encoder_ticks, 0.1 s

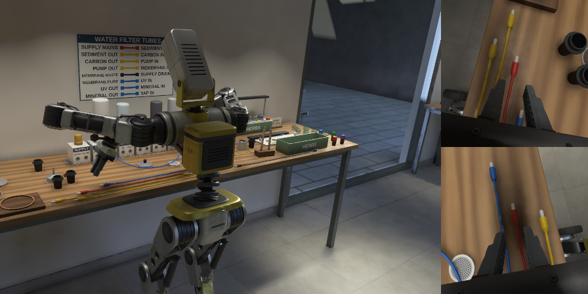R joints 100 32 -114 126 -93 101 2, 315 -200 90, 2 -50 -86, -100 -2 -1, 27. L joints 102 55 -117 131 -103 102 -13, 318 298 92, 1 50 -87, 100 0 1, 27. Torso joints 376. Base. Camera -1172 802 727, 75 -58 -31, -59 -80 7
3185,2418,756,3486,987,3192,2071,27,3210,2670,714,3544,871,3205,1896,27,376,0,0,2048

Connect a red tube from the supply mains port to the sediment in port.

3186,2418,756,3487,987,3193,2072,27,3210,2671,714,3546,871,3205,1897,27,376,2,0,2048
